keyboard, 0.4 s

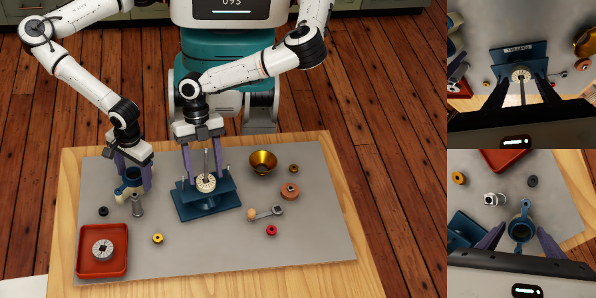R -217 1200 937, 0 100 0, -81 0 58, 86. L -14 1139 902, 14 90 -41, 94 0 33, 69. Base. Camera 1254, 2 75 66, 100 -3 0

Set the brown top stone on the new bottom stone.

R> f1 s1 x38 L> r66
